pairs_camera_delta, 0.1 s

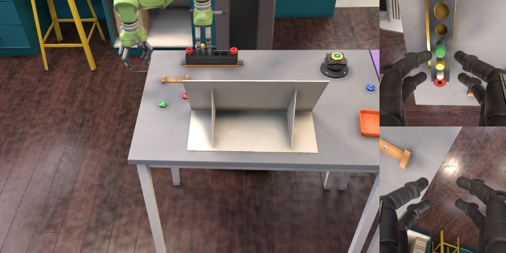R -194 -241 1660, 7 70 71, -89 37 -28, 39, tips 18 -27 147, 18 27 147, -18 27 147, -18 -27 146. L 56 -327 1708, 6 70 71, -8 71 -70, 30, tips 18 23 147, 18 -23 147, -18 -33 147, -18 32 147. Base. Camera 1961, -6 -70 -71

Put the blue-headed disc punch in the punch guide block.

R: position x=+0 y=+0 z=+0 grip=-1 thumb thumb_x=+0 thumb_y=+0 thumb_z=+0 index index_x=+0 index_y=-1 index_z=+0 middle middle_x=+0 middle_y=+0 middle_z=+0 ring ring_x=+0 ring_y=+0 ring_z=+0 | L: position x=-1 y=+18 z=-28 rotation rx=+0.0 ry=+0.0 rz=-0.1 grip=+7 thumb thumb_x=+0 thumb_y=+4 thumb_z=+0 index index_x=+0 index_y=-4 index_z=+0 middle middle_x=+0 middle_y=+2 middle_z=-1 ring ring_x=+0 ring_y=-2 ring_z=+0 | base forward=+0 left=+0 turn_left=+0.0
